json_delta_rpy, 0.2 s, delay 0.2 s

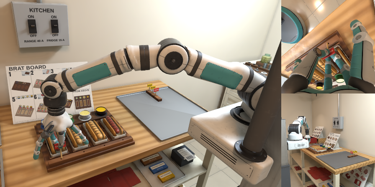R 419 629 110, 0 0 -100, 100 -1 0, 1, tips 0 -5 145, 90 -29 145, 6 8 148, -6 8 148, -95 -31 143. Base. Camera -286 757 688, 74 -51 -44, -53 -84 9

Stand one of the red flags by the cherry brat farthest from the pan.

{"arm": {"position": {"x": 0.1, "y": 0.1, "z": -1.7}, "rotation": {"roll": 0.4, "pitch": -2.2, "yaw": 0.0}, "grip": 0.00}}
